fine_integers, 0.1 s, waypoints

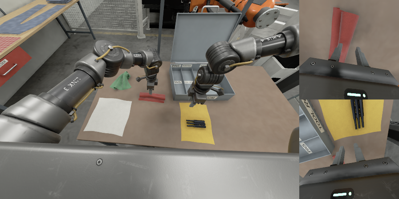R 420 -223 993, -1 0 -100, -100 5 1, 30. L 588 10 874, 0 0 -100, 100 -5 0, 42. Base. Head 2 58. Camera 119 3 1493, 53 2 -85, 4 -100 0
42008,-22252,99298,21656,-22703,-61,2963,58796,969,87416,22718,21681,1,4158,0,0,0,363,10130

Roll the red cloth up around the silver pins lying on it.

42013,-22278,99291,21659,-22703,-66,2964,59719,886,87596,22637,21784,-15,3858,-14,0,15,383,10132
